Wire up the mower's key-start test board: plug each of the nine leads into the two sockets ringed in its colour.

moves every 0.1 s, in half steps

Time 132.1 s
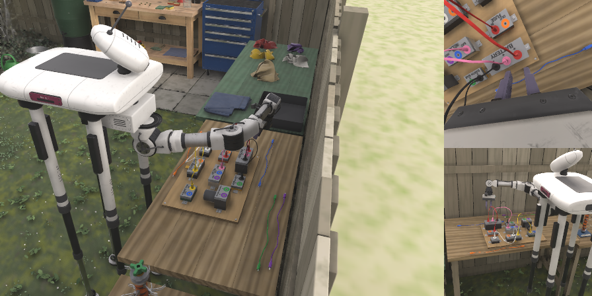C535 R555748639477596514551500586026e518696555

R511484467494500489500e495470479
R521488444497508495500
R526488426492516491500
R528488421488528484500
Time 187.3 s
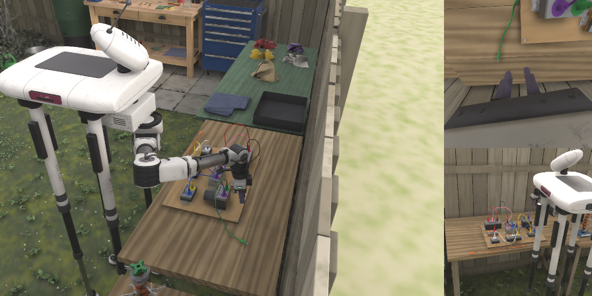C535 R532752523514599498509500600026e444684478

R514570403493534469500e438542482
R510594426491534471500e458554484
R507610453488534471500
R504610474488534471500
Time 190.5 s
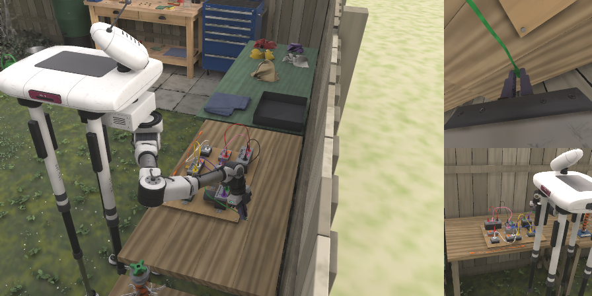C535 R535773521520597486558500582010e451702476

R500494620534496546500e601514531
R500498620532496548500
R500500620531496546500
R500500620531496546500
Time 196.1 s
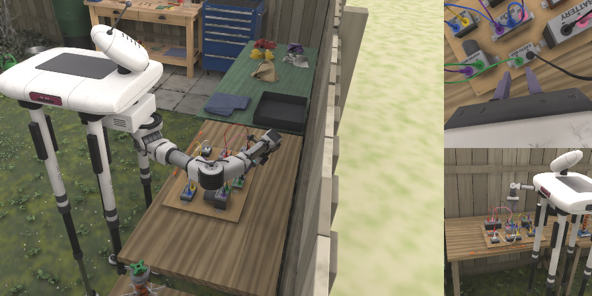C535 R541756583466592520551500586031e498705505

R503460500479500463500e484428494
R501458499483500471500
R500454500
R500450500496494496500
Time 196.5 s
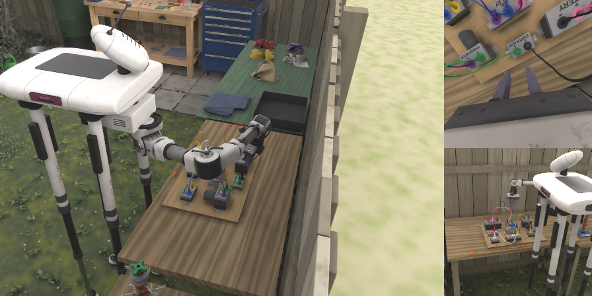C535 R541748583486599509551499586031e496693504

R500446500499484499500
R500448500498470496500
R500458500497456495500
R500470500498446493500e506486511
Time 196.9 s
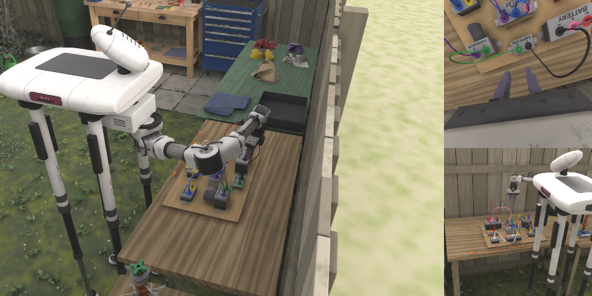C535 R541737583487599505534500594031e496689506

R500472500500438492500e503488508
R500470500498434490500e503494505
R499468501499432489500e502496504
R499464501501432490500e499492501
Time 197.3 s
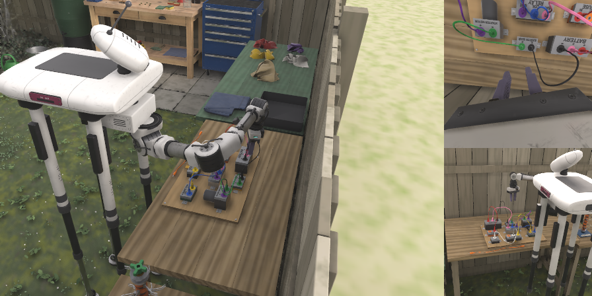C535 R541732583492600500495499600031e497688507

R494458500502432491500
R489448503504432490500e487478494
R479440508505432491500e480462493
R467432513505432491500e480466493
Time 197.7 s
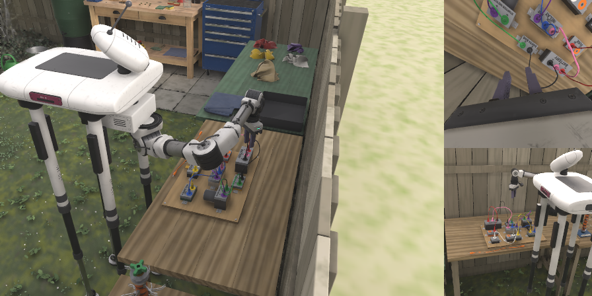C535 R539723583499600500449500586031e495683506

R453434517507434493500e485484492
R440444522508434494500e492504491
R429458525508436494500e492504491
R422472530508436497500e482490487
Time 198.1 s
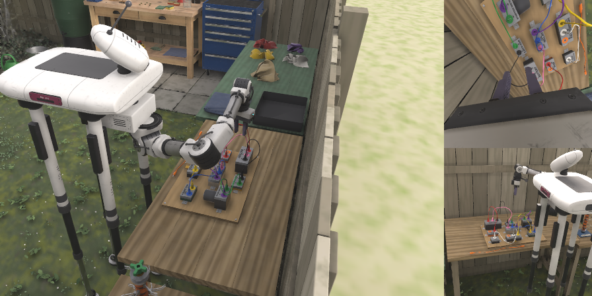C535 R527709587504600507413500549031e492682504

R418484532510436498500e485492490
R415492532510436498500e500516492
R415498532511436499500e514534499
R417500530510436501500e508520500
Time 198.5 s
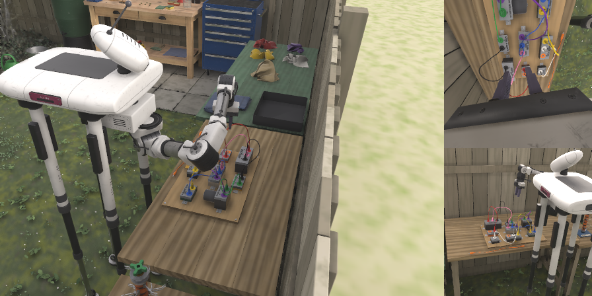C535 R510707594501599515400500505031e491684503

R415500532509436502500e504504501
R414500530510436504500e512510508
R415500532510436504500
R417500530509436505500
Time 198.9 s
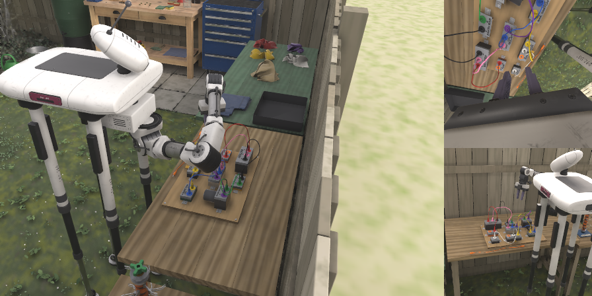C535 R494707599493598520406500466031e494686504

R415500532507436507500
R414502533509436508500e547524553
R415502532508436509500e546516560
R417506530508436509500
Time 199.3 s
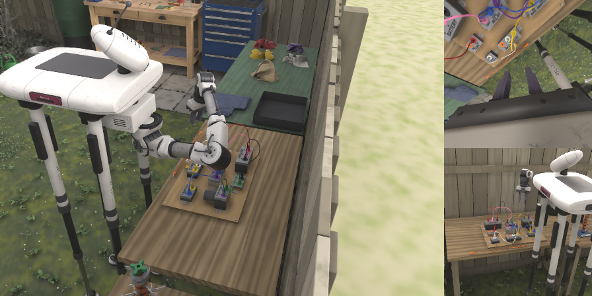C535 R477707605481596519430500428031e504691515

R417512530506436508500
R419524527505436510500
R425536527503436511500e546534587
R435552522503436511500e538542587
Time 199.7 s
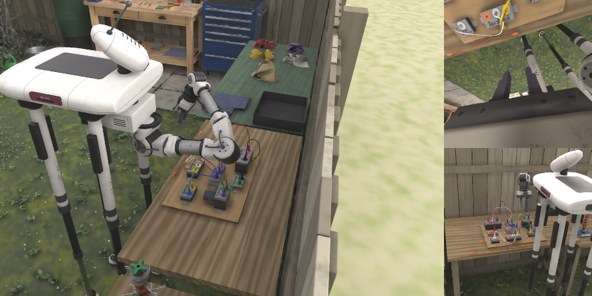C535 R458712611466594509475500403031e513697532

R446564519502438510500
R458576514499438510500
R474582509499436510500
R485588505498436511500e509574565
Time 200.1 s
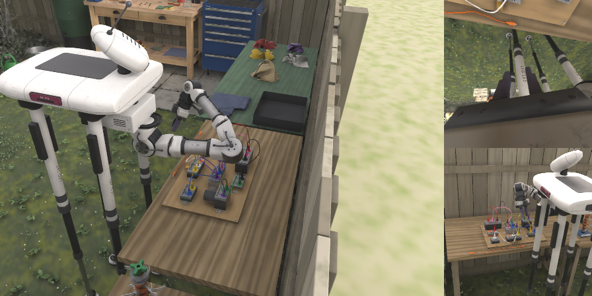C535 R449727614459591492519500402031e519710549

R493588502496436510500e505538542
R499588499498436509500e502502531
R500588497496436507500e505488534
R501590499496438507500e503486545
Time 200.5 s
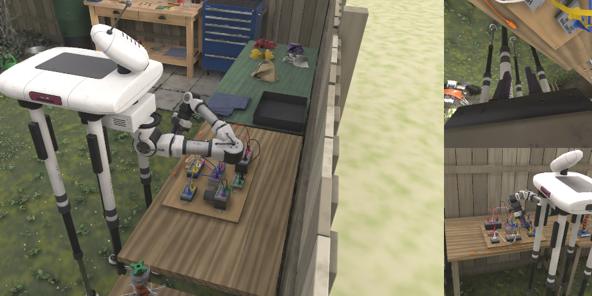C535 R448745614462588471561500420031e520715557

R503588500493436507500e503480559
R501588499495436506500
R501590499493436505500e497488581
R501588499493438505500
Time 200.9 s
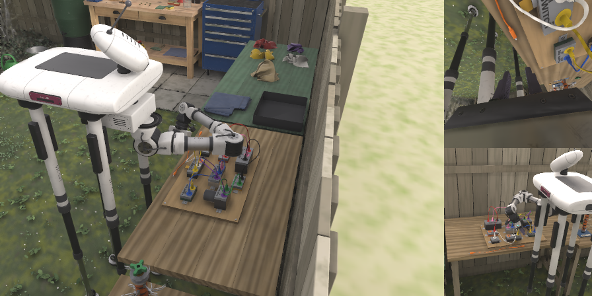C535 R449764614475584452589500455031e520714571

R503586500493442502500
R500584500495452503500e486498576
R501580499494462500500e487488566
R503566500497476500500e490504542
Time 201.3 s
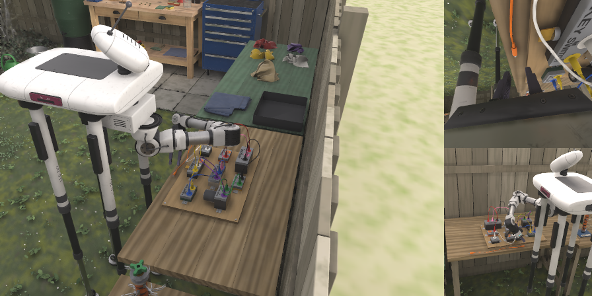C535 R449781614493581441599500488031e517713587

R499550501e493524520
R501530501e496518504
R500512500501500499500e500506500
hold
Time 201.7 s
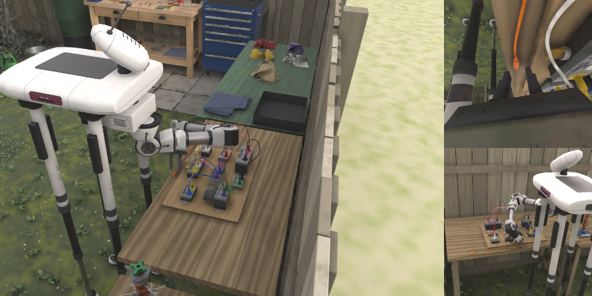C535 R449788614496581441600500493031e516717589

R500500500
hold
R500500500500500500495
hold
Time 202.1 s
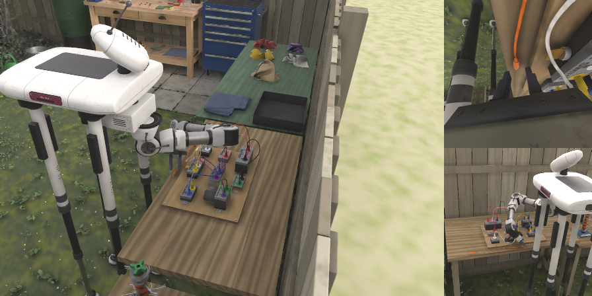C535 R449789614496581441600500493031e516717589

hold
hold
R500500500500504500500
R500502500500512500500
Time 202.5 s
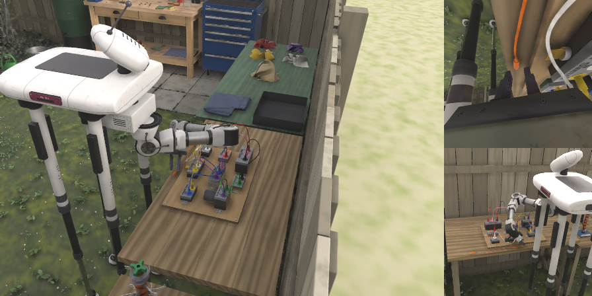C535 R449789614496581441600500493026e516717589

R500502503500518500500
R500502503500520500500
R500502503501522499500
R499504501503522500500
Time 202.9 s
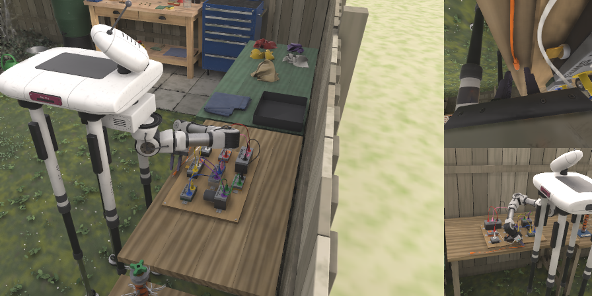C535 R449789614488581442598500479026e517718585

R500510500501516501500
R500520500
R500524500e497506506
R500520500e496502510
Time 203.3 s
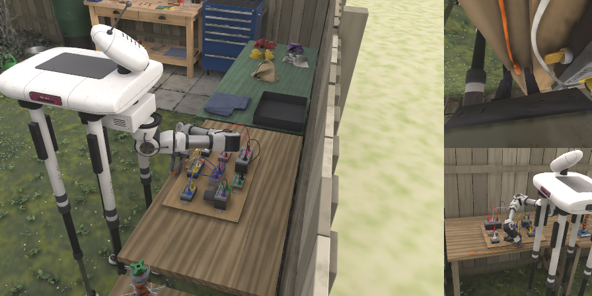C535 R449792614483581444596500472026e517720582

R500512500499500499474e500504503
Re500506500
hold
hold
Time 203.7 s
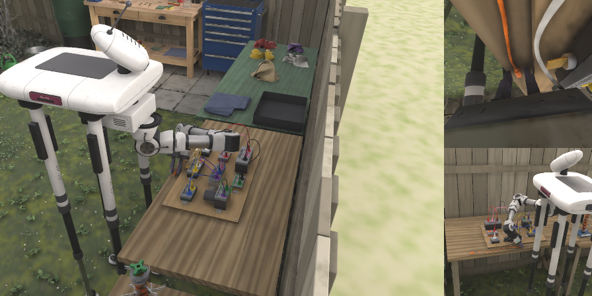C535 R449794614484581443596500472026e517721583

hold
hold
hold
hold
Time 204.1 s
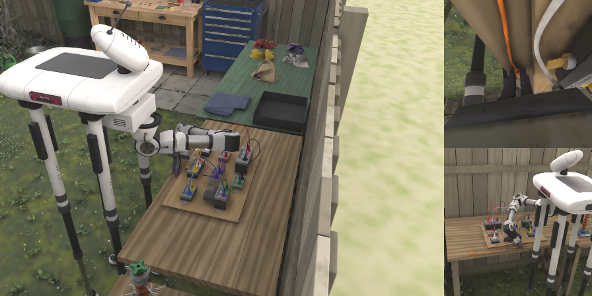C535 R449794614484581443596500472010e517721583

R500490500
R500472500
R500448500504504498500
R500426500511512497500e511454464
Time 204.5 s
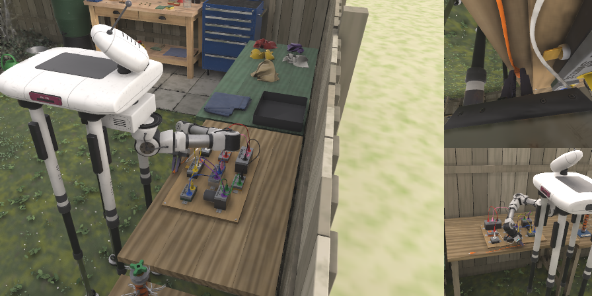C535 R449788614484582444596500471010e518718582

R500404500518524495500e512434444
R501386501523534489500
R500378503529542486500e504416412
R500374503531548480500e496410408
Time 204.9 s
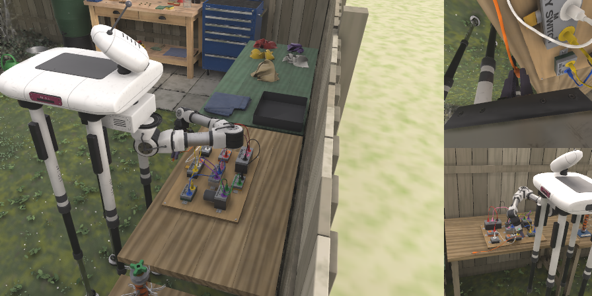C535 R449767615480591463587500451010e520704568

R506376508531552477500e485404414
R515378519530552473500e479406430
R532394539528552471500e472410453
R550416561526552467500e473418479
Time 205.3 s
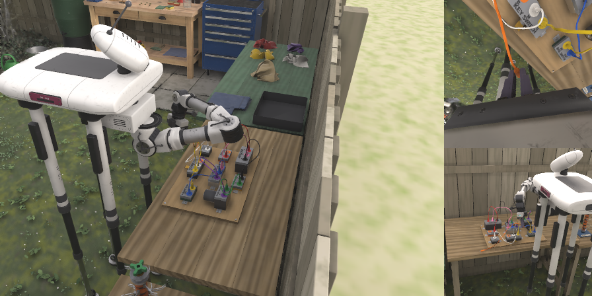C535 R452742619489599490565500424010e516684553

R571444577523554465500e485452511
R587472580521554462500e498488536
R600496557516552461500e501498523
R610508515513552458500
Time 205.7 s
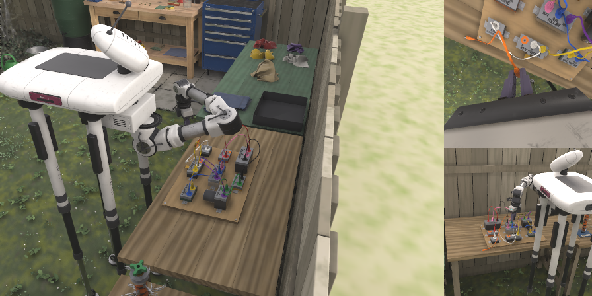C535 R466735632509599504536500407010e514679557

R600532482509552457500e496494480
R572570468505552456500e504506514
R544606475500550457500e509512567
R522622485498546460500e509512607
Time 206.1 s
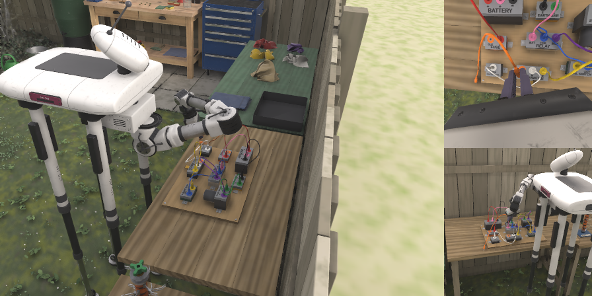C535 R483744629539592500500500400010e514678559

R508614491497540468500e506524623
R503596494496530475500e498524613
R501572499495520485500e496524582
R499552499e497520546
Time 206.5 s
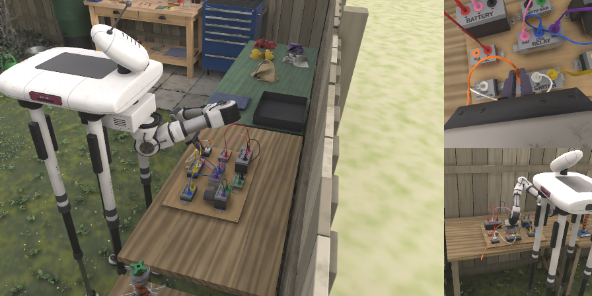C535 R486766628556582486475501403010e514683581

R499530499
R499514499
R500504500
hold
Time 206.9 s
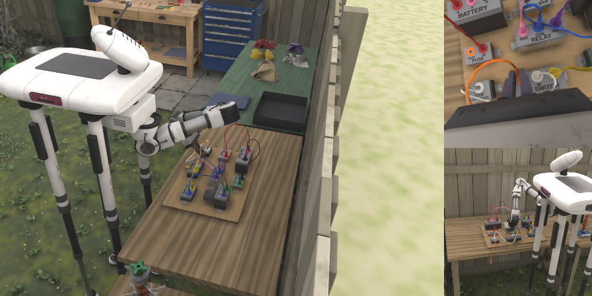C535 R485772628557581484473500404010e514685584

hold
hold
hold
hold
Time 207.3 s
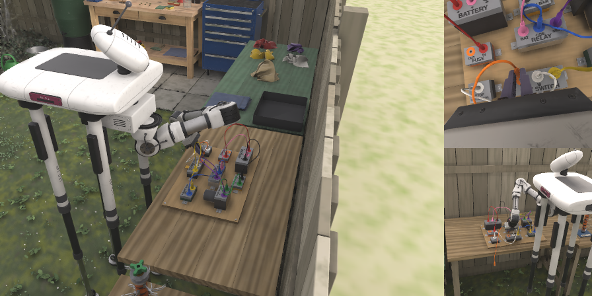C535 R485772628557581484473500404010e514685583

hold
hold
hold
hold
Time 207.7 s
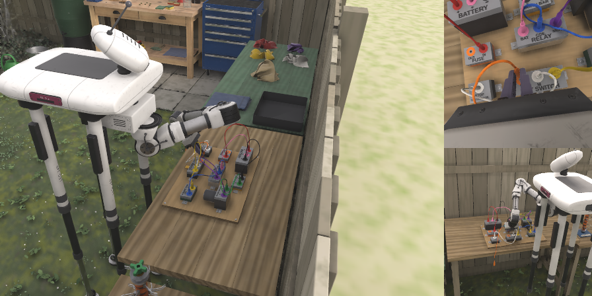C535 R485772628557581484473500404010e514685583

hold
hold
hold
R493510502498500485500
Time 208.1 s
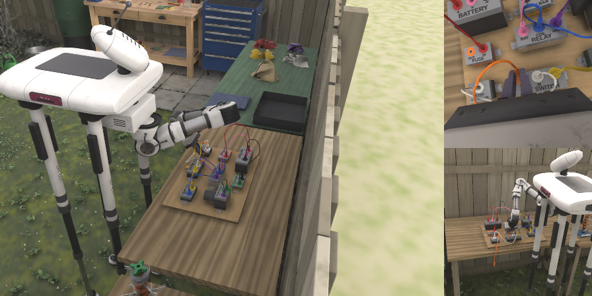C535 R485772628557581484473500404010e514685583

R486520504493500472500
R486522504494500476500e477516586
R493518502e483498546
R499514499499500499500e488488522
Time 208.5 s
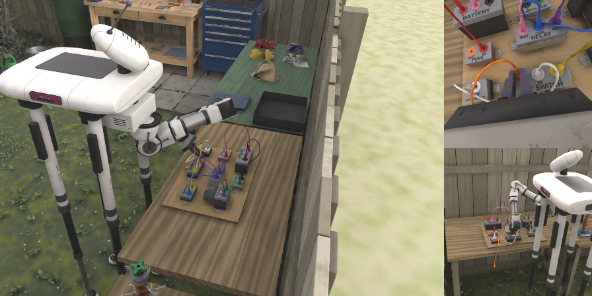C535 R483775628567572482473501404010e510687598

R497512500e491490516
R492510503e490496518
R486510504
R490516502
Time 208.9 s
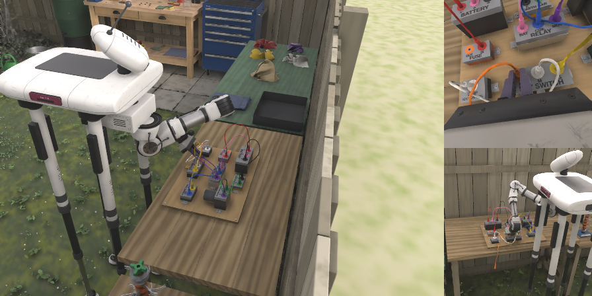C535 R482777629568571481473501404010e508686602

R500524500
R503526500
R501524499
R500522500
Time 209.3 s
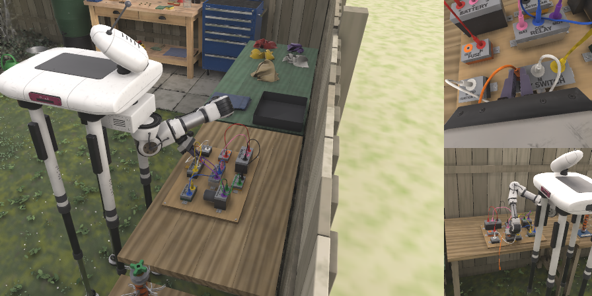C535 R482779629569570481473501404010e508688603

R500522500502500507500
hold
hold
hold
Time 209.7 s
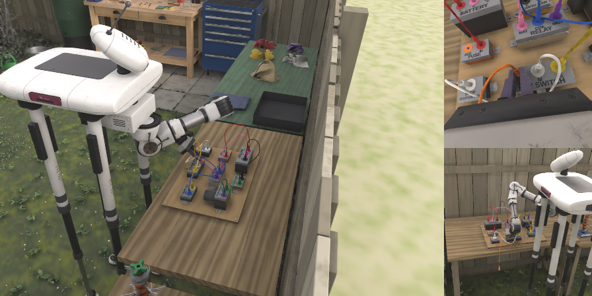C535 R482779629569569481473501404010e508689603

hold
hold
R500506500
R500496500
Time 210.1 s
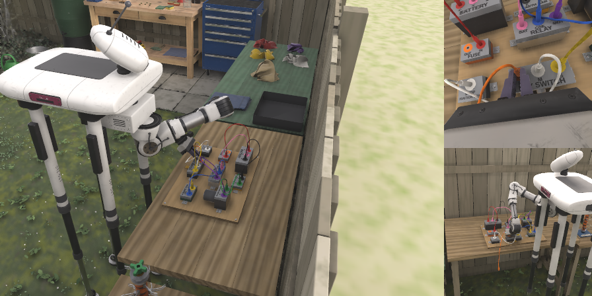C535 R482779629569570481473501404010e508688603

R500494500
hold
hold
hold
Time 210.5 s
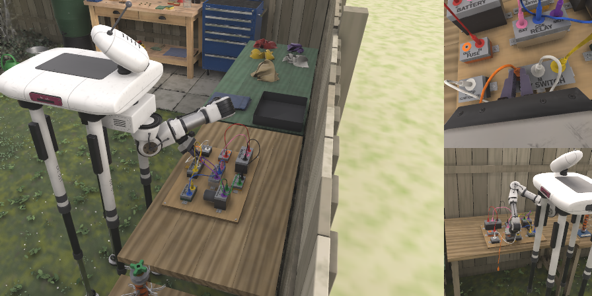C535 R482779629567572482473501404010e509688600

hold
hold
hold
R500494500500500497514
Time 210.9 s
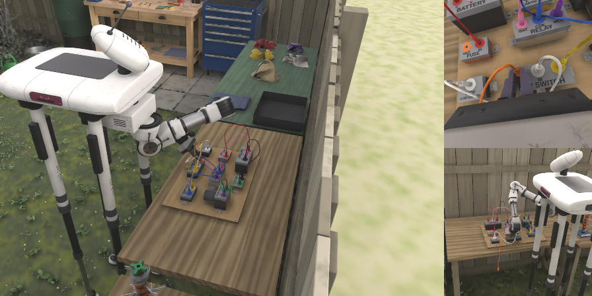C535 R482779629566572482473501404010e509688600

hold
hold
hold
R497500500
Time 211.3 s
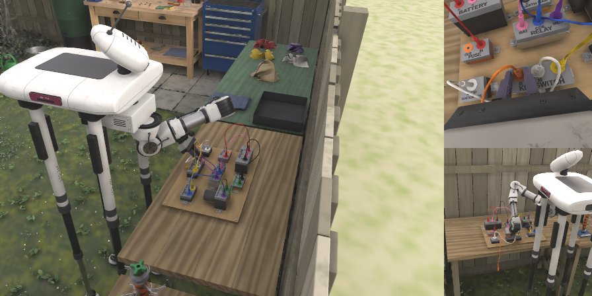C535 R482778629567572482473501404024e509687601

hold
R494498500
R483484504
R472470507
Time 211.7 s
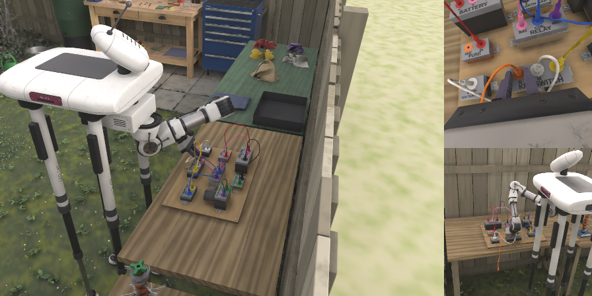C535 R481778629567572482473501404024e508687602

R467464510e486480519
R468464509500500506500
R482466505504500520500
R493468502509500532500
